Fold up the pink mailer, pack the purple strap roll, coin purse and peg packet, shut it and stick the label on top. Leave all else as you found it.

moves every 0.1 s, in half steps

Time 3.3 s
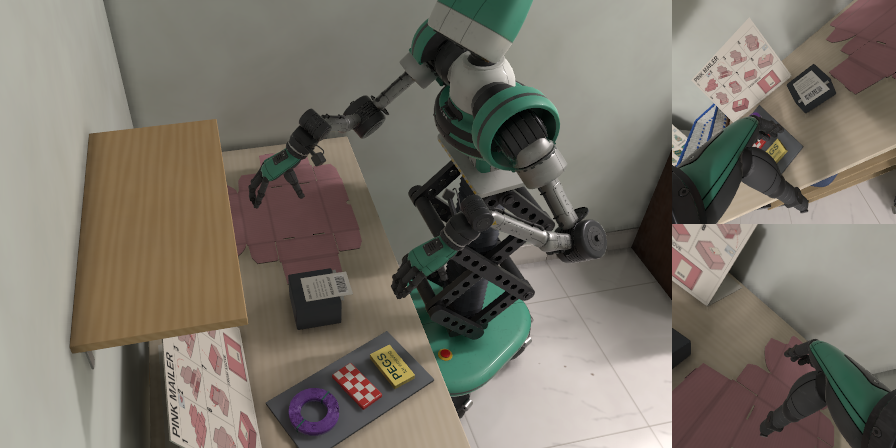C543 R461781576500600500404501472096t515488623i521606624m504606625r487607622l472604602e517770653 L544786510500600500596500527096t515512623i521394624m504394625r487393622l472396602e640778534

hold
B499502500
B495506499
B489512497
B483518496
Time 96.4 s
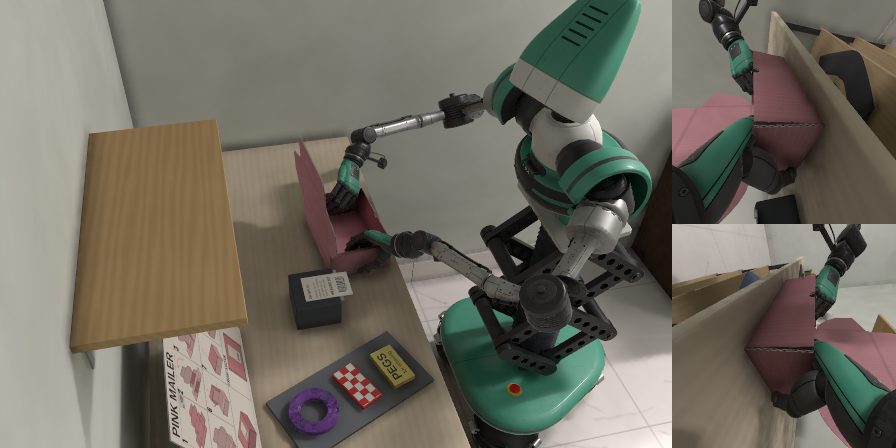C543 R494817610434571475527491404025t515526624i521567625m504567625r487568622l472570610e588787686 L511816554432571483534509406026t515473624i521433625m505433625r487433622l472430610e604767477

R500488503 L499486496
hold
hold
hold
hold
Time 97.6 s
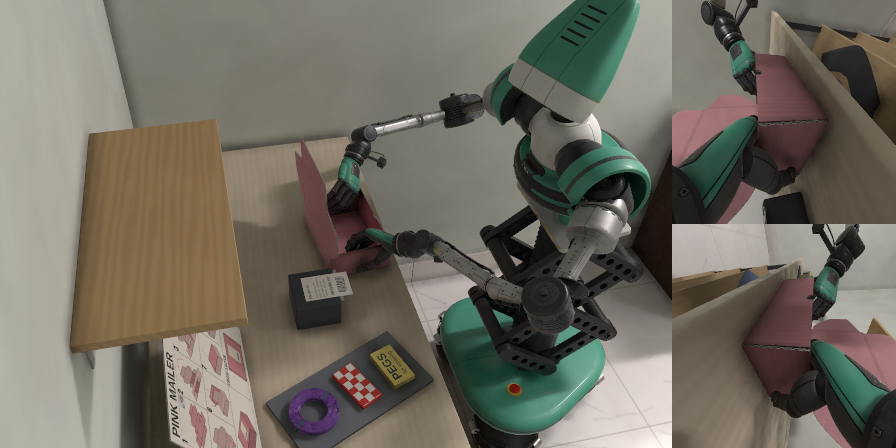C543 R494815610432568473528490405025t515526624i521567625m504567625r487568622l472570610e589787687 L511814554429568482533510406026t515473624i521433625m505433625r487433622l472430610e605767476

R498428494513498474500 L497428500505500469500t500510500i500490500m499490500r500489500l500490500e467412494
R504406499517498466500m500502500 L504404502508500463500
R519416506518500463500r500501500 L521414505507500461500i500495500m500495500
R543428512516500464500 L542428514507502461500
R559440517516500464500 L560440519507502461500
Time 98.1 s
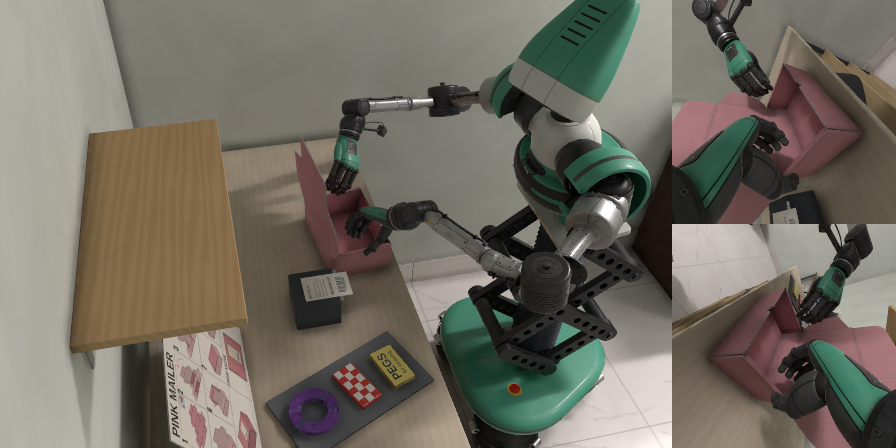C543 R498797611453587483527496404030t515525624i521570625m504569625r487570621l472572610e578776686 L515796555451586486534505406045t514483624i521423625m504423625r487422622l472420610e600748475

R568452520516498464500 L569450522508502460500
R565458520515498465500 L567454521508502463500
R544474513509500479500 L542472514504502475500
R518490504503500490500 L519490506502500489500
R503500500
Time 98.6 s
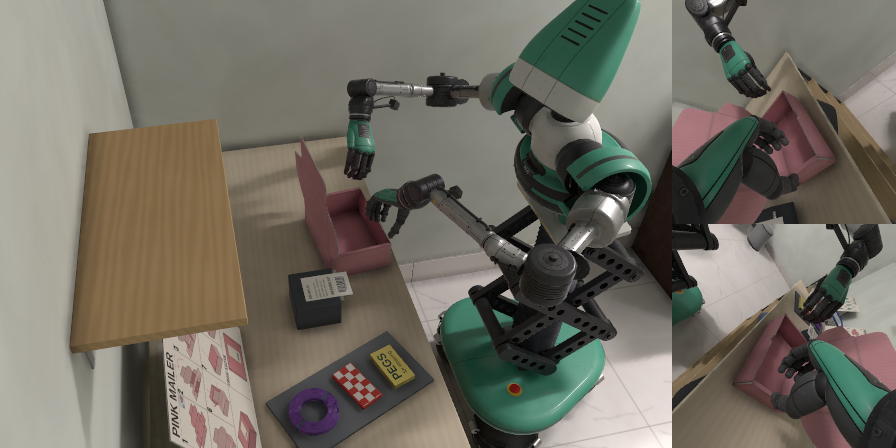C543 R511789615473596492527499404030t515525624i521570625m504569625r487570621l472572610e576771688 L528787559473596491534501406046t515483624i521423625m504423625r487422622l472420610e599743474

hold
hold
L500500500
Le498492501
Re498494504 B505501501
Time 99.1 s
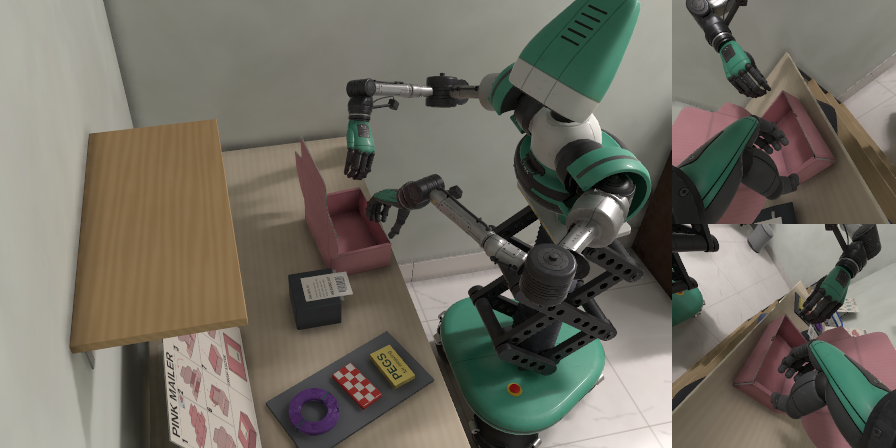C543 R511789615473596491528499404030t515525624i521570625m504569625r487570621l472572610e576771688 L528788559474596492534501406046t515483624i521423625m504423625r487422622l472420610e600743474

B514504501
B523506502
R494504495502500499500 B529508502
B531508503
B529508502
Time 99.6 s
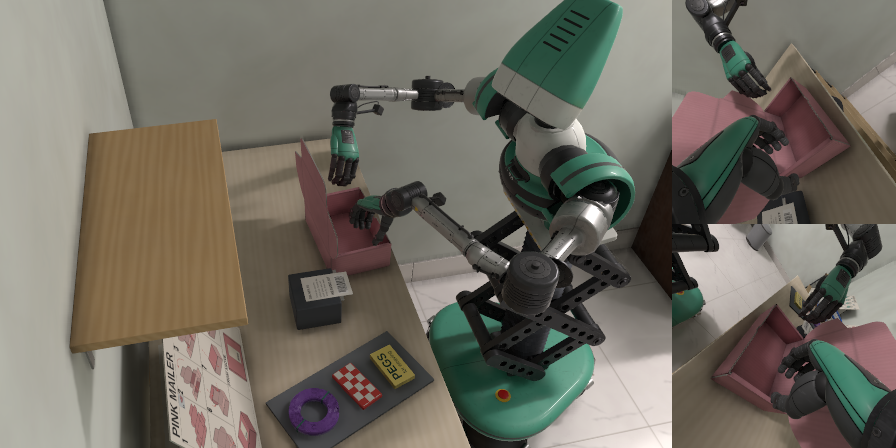C543 R499789608474596492528499404030t515525624i521570625m504569625r487570621l472572610e565770683 L517788552474596491535501406046t515483624i521423625m504423625r487422622l472420610e590743469

B521506502
B511503501
hold
hold
hold
